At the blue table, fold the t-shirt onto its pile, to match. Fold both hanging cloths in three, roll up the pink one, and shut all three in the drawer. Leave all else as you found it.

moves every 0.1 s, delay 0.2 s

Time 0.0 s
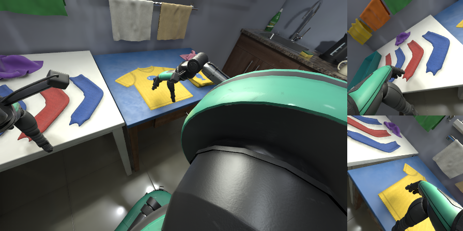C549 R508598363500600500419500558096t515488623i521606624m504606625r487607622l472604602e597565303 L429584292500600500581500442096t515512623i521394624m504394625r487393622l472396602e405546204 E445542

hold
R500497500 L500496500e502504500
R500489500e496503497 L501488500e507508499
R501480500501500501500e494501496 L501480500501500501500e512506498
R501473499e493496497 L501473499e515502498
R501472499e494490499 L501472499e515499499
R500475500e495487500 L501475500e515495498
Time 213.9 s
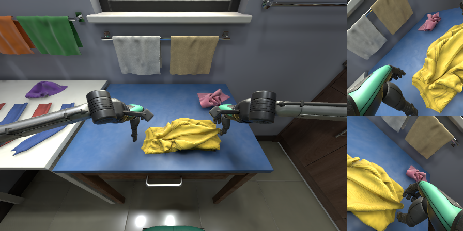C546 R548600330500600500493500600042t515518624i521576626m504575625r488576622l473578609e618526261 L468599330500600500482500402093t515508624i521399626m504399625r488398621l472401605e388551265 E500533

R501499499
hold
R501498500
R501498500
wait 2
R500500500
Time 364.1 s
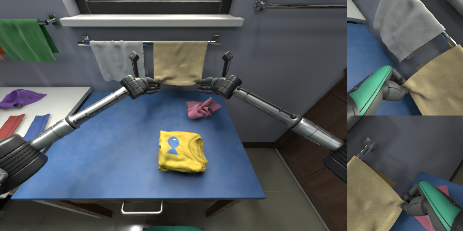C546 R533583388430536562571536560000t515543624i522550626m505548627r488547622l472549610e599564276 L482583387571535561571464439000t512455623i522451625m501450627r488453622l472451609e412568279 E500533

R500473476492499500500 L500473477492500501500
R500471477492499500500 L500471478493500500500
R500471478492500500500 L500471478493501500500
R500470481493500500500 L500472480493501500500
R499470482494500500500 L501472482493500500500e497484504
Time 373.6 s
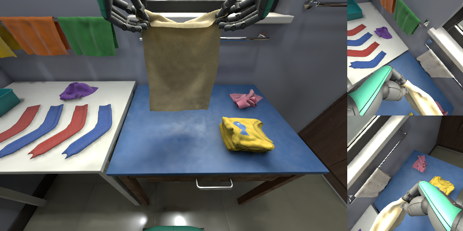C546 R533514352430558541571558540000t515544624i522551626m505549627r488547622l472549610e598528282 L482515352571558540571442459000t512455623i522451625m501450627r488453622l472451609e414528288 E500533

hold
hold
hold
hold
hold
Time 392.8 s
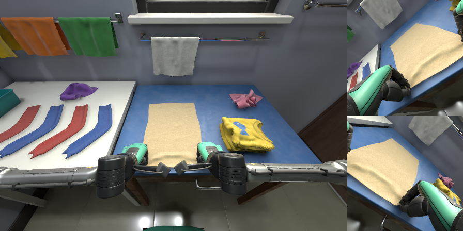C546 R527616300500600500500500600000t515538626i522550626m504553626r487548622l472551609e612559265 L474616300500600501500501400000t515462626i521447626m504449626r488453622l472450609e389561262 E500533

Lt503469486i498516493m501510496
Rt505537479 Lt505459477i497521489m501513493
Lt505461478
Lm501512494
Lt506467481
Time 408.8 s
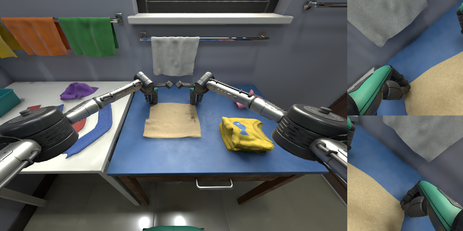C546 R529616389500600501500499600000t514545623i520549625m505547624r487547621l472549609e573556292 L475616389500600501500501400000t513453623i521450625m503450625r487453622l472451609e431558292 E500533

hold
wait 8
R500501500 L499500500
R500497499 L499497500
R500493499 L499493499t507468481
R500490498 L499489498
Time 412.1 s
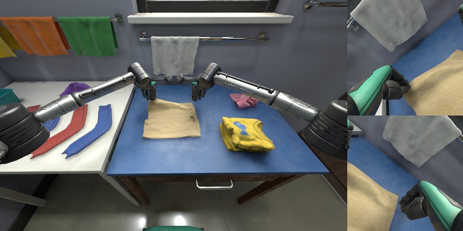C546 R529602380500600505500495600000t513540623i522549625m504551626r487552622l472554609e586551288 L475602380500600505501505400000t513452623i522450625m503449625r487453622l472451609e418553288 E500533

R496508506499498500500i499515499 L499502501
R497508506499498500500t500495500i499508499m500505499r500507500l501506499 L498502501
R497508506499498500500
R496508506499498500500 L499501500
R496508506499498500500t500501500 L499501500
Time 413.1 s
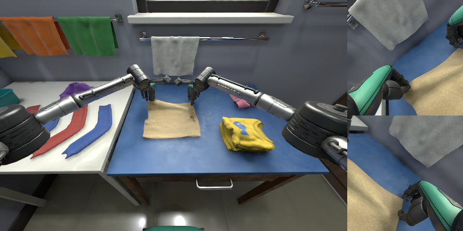C546 R526610385500600501493499600031t514523624i521570625m504570625r487571622l473572609e578554291 L473604381500600505501505400000t513452623i522450625m503449625r487453622l472451609e418554288 E500533

L500500500
hold
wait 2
R498503500501498500500
R497506500502495500500
R497508500502495500500
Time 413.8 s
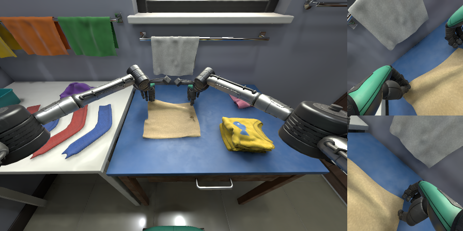C546 R526611386500600500492500600031t515523624i521570625m504570625r487571622l473572609e576554291 L473604381500600505501505400000t513452623i522450625m503449625r487453622l472451609e418554288 E500533

R498507500502496501500
R498506500
R499505500
R500505500
R501505500
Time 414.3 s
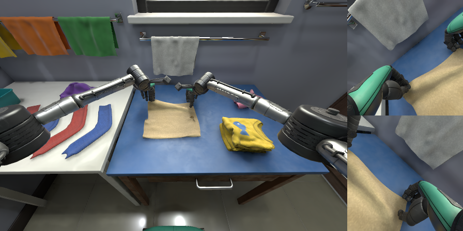C546 R525614386499600503486497599031t514523624i521570625m504570625r487571622l473572609e576556290 L473604381500600505501505400000t513452623i522450625m503449625r487453622l472451609e418554288 E500533

R500504500
R500504499r500498500l500499500
R500505499t501505500i500498500m500498500r500494500l500495500
Rt502510498i500495499m500497499
Rt502512498i500494499m500496499l500496500
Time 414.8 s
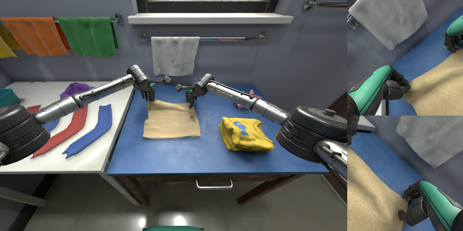C546 R524616387499600503486497599031t514524624i521570625m504570625r487570622l473572609e576557291 L473604381500600505501505400000t513452623i522450625m503449625r487453622l472451609e418554288 E500533

Rt501508498r500498500l500497500
Rt500501500i500499500r500498500
Rt500497502r500497500l500497500
Rt500495502i500501501m500500501
Rt500498501i500500501m500499501
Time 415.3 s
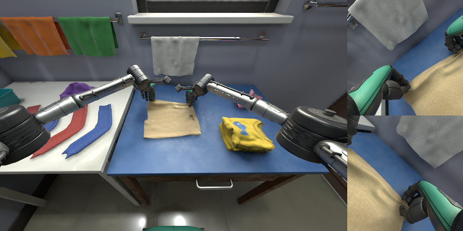C546 R524616387499600503486497599016t516534622i521564624m504565624r487564622l473566609e576557290 L473604381500600505501505400000t513452623i522450625m503449625r487453622l472451609e418554288 E500533

Rt501510497i500493498m500495499r500499500l500499500
Rt502523491i500486496m501491498r500498500l500498500
Rt503528487i500483494m501490497
Rr500497500l500497500
Rt502520490i499486495m500494498r500497500l500497500
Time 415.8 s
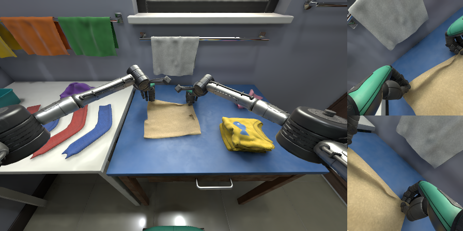C546 R524616386499600503486497599000t517544619i521558623m504559623r487561622l473563609e576557290 L473604381500600505501505400000t513452623i522450625m503449625r487453622l472451609e418554288 E500533

R500502500m500494498r500497500l500497500
Rt502521490i499485495m500493498r500497500l500497500
Rt503521489i499484494m500492497
Rt503522488i499483493r500498500l500498500
Rt503523488i499482493m501492497r500498500l500498500
Rr500498500l500498500
Rm501493497
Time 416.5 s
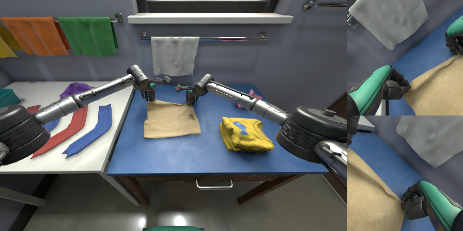C546 R524616387499600503486497599000t517546620i521558624m504555623r487555622l473557609e576557291 L473604381500600505501505400000t513452623i522450625m503449625r487453622l472451609e418554288 E500533

Rt502524487i498481493m500492497r500498500l500498500
hold
hold
Rt503526486i499480492m501492497r500498500l500499500
Rl500499500
Rm501491496
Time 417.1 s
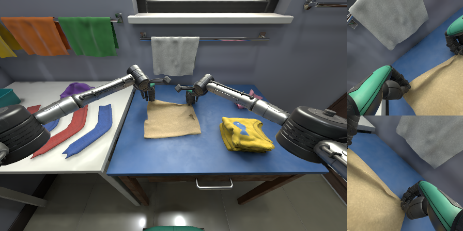C546 R524616387499600503486496599000t517545621i521557625m504554624r487552622l472554609e576557291 L473604381500600505501505400000t513452623i522450625m503449625r487453622l472451609e418554288 E500533

Rt502527485i497479491l500498500
Rr500499500
hold
Ri492482492m500493497r500499500l500499500
hold
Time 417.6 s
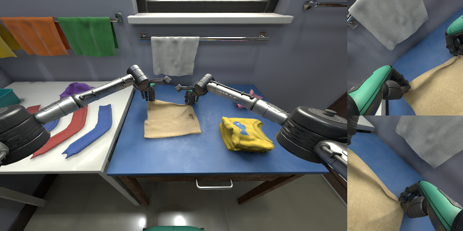C546 R525616387499600504486496599000t519547621i529555625m504551624r487550622l472552609e576557291 L473604381500600505501505400000t513452623i522450625m503449625r487453622l472451609e418554288 E500533

Rr500499500
Rt502525486
R500503499
R501500499m501493496l500499500e501496501
R501496499i490482492m501492496r500499500 L501499500
R502493498499501499500t502525485
R502490497500502499500i489481492 L502498499
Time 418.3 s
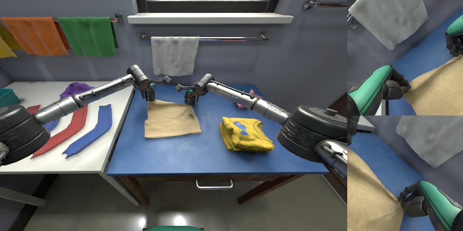C546 R525616386499600503486497599000t518549621i530555625m504551624r487549622l472551609e576557291 L473604381500600505501505400000t513452623i522450625m503449625r487453622l472451609e418554288 E500533

R502487497500502500500 L502498498
R502487496500503500500 L502497498
R503486495500503500500i491480491 L501497498
R503486493501503500500 L501497497
R503484490502504500500 L501497495501500500500
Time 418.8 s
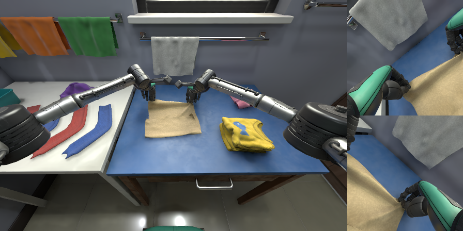C546 R526611385500600503490497599000t517549620i528555626m504551624r487548622l472550609e578554290 L474603380500600505501505400000t513452623i522450625m503449625r487453622l472451609e418554288 E500533

R504483486502505500500i496477489 L501496494
R504481483502506500500 L501495493501500500500
R504483484502505500500 L501495493
R502490490501503500500
hold
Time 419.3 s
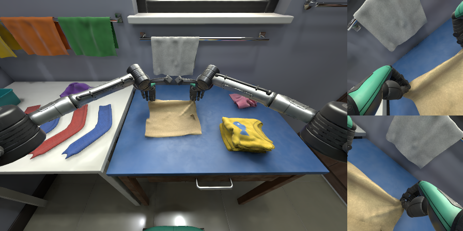C546 R528602378500600507498493600000t516550620i522557626m503551624r487548622l472550609e586552288 L475601378500600507501507400000t513452623i522450625m503449625r487453622l472451609e416554287 E500533

L500500500
hold
hold
R501498493502500500500e507497498 L501496492502500500500
R502496487503500500500 L501494484503500500500e486497494
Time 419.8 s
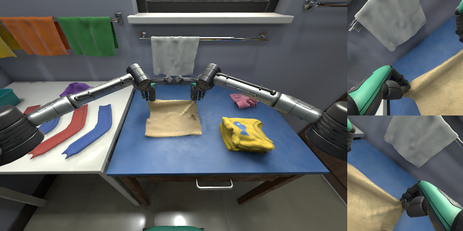C546 R528601377500600507500493600000t516550620i522557626m503551624r487548622l472550609e588552287 L475601377500600506501506400000t513452623i522450625m503449625r487453622l472451609e416554287 E500533

R503495484504500500500 L501493479504500500500
R502496484503500500500 L501493480504500500500
R502498483503500500500 L501497481503500500500
R502499484503500500500 L500498481503500500500
R502499485504500500500 L501498481503500500500
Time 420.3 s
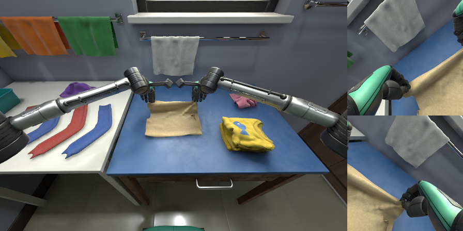C546 R529599372500599512500488599000t516550620i522557626m503551624r487548622l472550609e593551285 L475598370500599512501512401000t513452623i522450625m503449625r487453622l472451609e410553284 E500533

R502500484504500500500 L501499481504500500500
R502501484504500500500 L501500482503500500500
R501502484503500500500 L500502482503500500500
R501503485503500500500 L500503482504500500500
R502504485504500500500 L501505481504500500500
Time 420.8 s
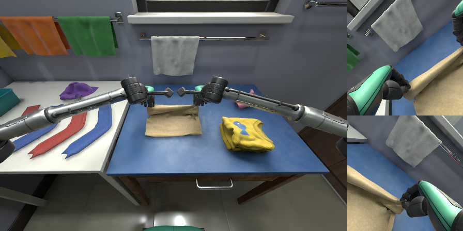C546 R530599364500598519500481598000t516549620i522557626m503551624r487548622l472550609e600552280 L476597361500598518501518402000t513452623i522450625m503449625r487453622l472451609e404554280 E500533

R501505485504500500500e509501492 L501506482504500500500e492502492
R501506485504500500500 L501507482504500500500e492502493
R501507485504500500500 L500509483504500500500
R501510484504500500500 L500511482503500500500
R501510485504500500500 L501512483504500500500
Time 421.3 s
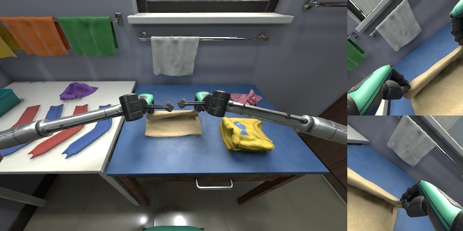C546 R530601356499597525500475597000t516549620i522557626m503551624r487548622l472550609e604554276 L476600352500597526501526403000t513452623i522450625m503449626r487453622l472451609e400556276 E500533

R501511485504500500500 L501513482504500500500
R501513485504500500500 L501514483504501500500
R501512487504500499500 L500514484504500500500
R501508491 L500510490
R500503497501500500500 L500504496501500500500
